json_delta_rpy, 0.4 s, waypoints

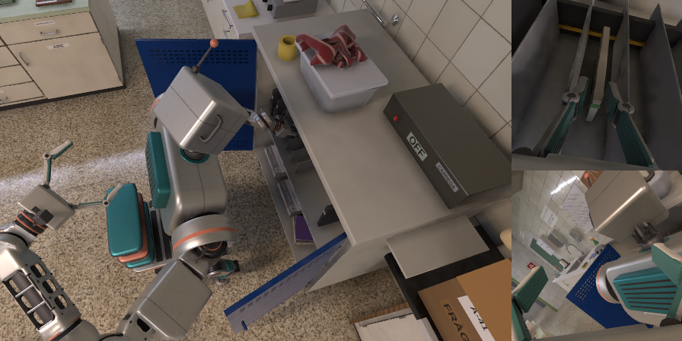R -90 -84 1123, 77 63 4, 55 -64 -53, 144. L 718 296 512, 81 0 -59, 0 -100 0, 27. Camera 159 -598 1792, 17 49 -86, 96 -29 3

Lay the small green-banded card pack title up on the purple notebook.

{"right": {"position": {"x": 0.1, "y": 0.0, "z": 0.0}}, "left": {"position": {"x": -2.5, "y": -0.2, "z": 2.3}, "grip": 0.05}}
